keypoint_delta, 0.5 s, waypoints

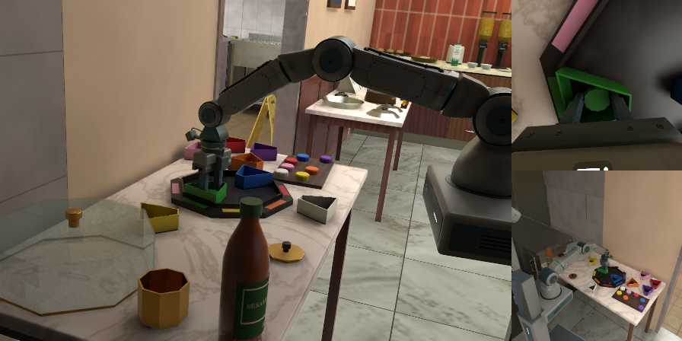R -84 510 1341, 0 100 0, 58 0 82, 46. Base. Camera 541, 3 31 95, 100 -8 0

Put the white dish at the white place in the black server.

R499500501493501486511501510 B500500500
